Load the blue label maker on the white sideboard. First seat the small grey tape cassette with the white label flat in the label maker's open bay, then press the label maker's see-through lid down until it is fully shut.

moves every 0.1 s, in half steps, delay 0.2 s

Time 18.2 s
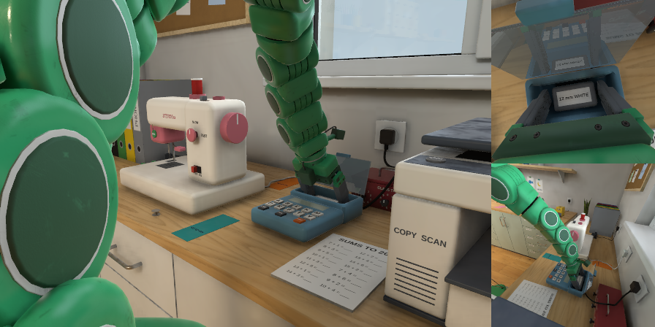C514 R549574461534588532568500427089e514465397

R501474498
R502454501502500501500
R505434504505500497500
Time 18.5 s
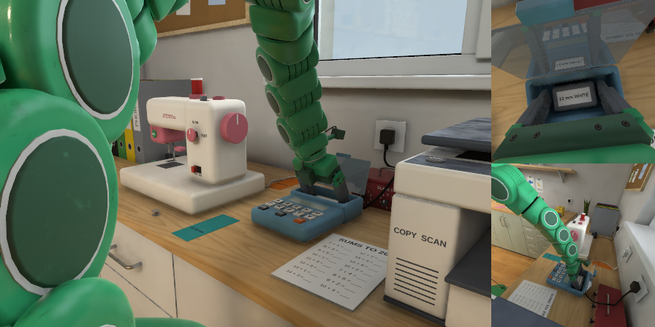C514 R549574461534588532568500427089e515464397

R509418511509500490500
R517410519516500482500
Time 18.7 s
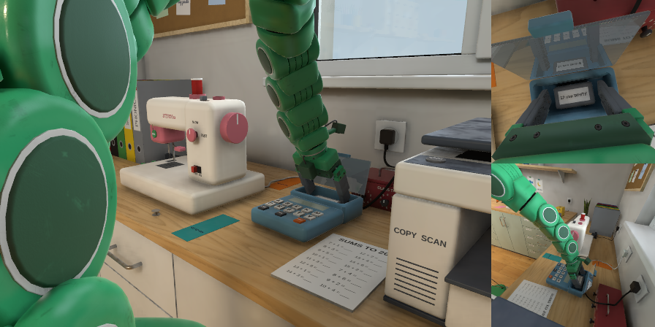C514 R550569461534588532568500427089e515461395

R528414527521502479500
R537422529521502477500e470472496
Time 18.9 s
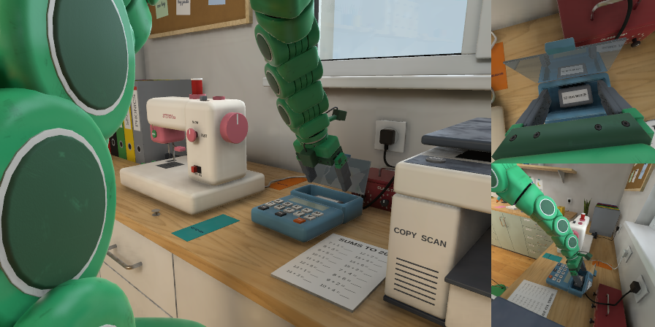C514 R551560462537586535568500427089e513456392

R542440537521500479500e487490503
R545474546514498487500e506516516
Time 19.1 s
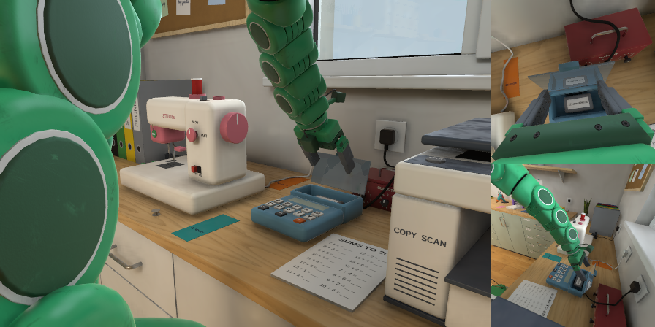C514 R554551465544580541568500427089e509450392

R546508544506500493500
R529532529503500497500
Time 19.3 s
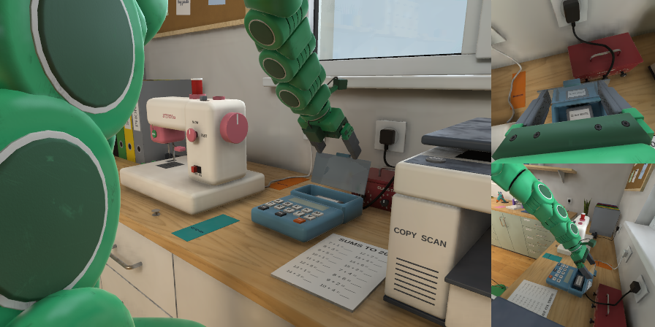C514 R558544468550573547568500427089e508449391

R513536514
R505520505
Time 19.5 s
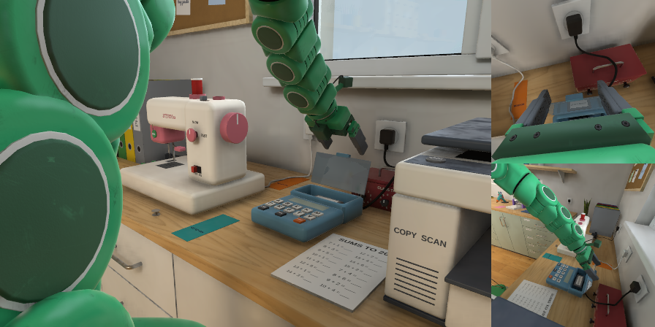C514 R563544473552571548568500427089e510452394

R504504501
hold
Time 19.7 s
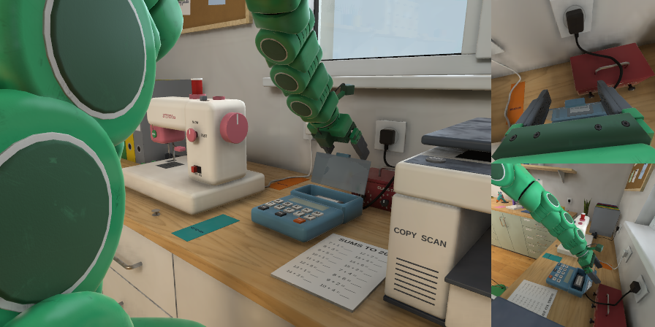C514 R564549475552570549568500427089e510456397

hold
hold
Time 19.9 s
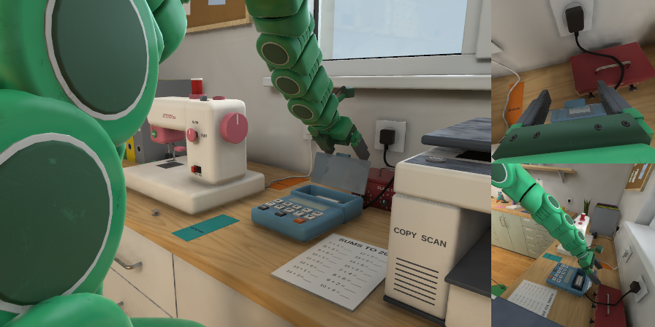C514 R565549475552570549568500427089e510457397

R485494487
R470490473499500502500
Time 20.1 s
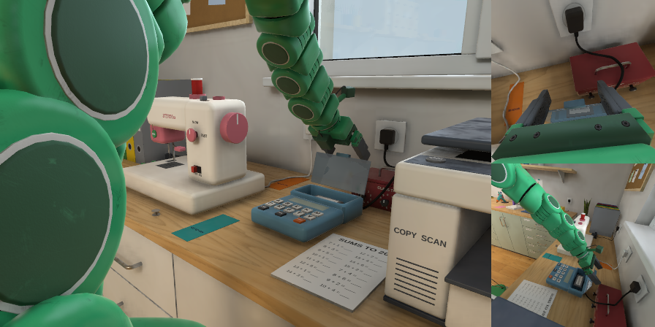C514 R565549475552570549568500427089e511457397

R459494461498500501500
R450504455497500503500
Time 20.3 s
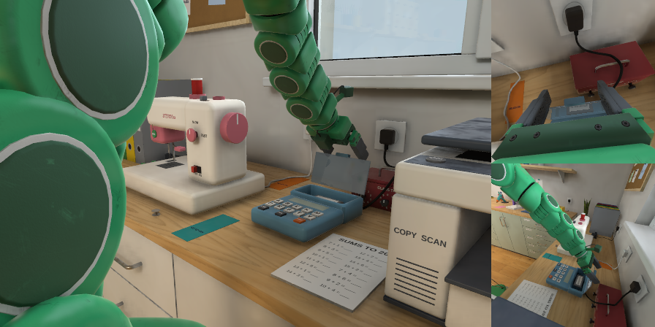C514 R563548473552570549568501427089e509456397

R447518452497500503500
R448528454497500503500
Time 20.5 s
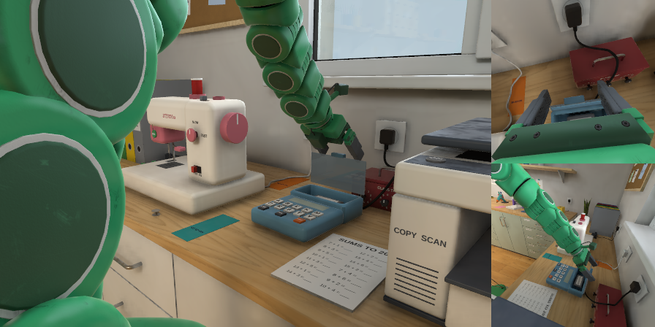C514 R558548469552570549568500427089e505453395

R456542458495500503500
R464548467e445532503
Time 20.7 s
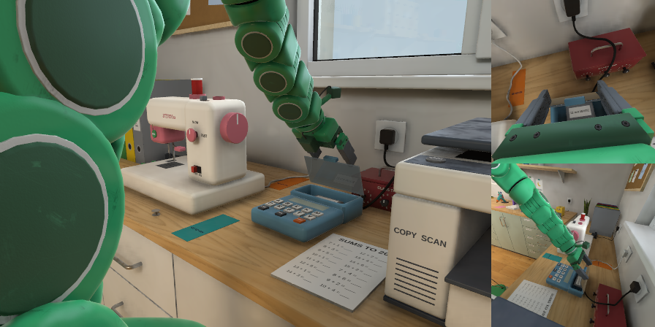C514 R553550464551571548568501427089e499452393

R474550476497500503500e451540505
R484542483
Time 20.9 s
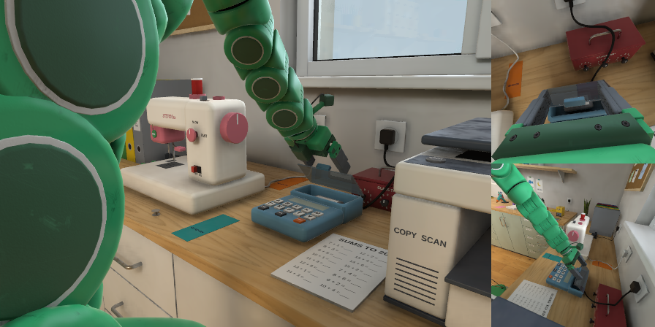C514 R549554460551572547568500427089e491454393

R491532489
R493524494
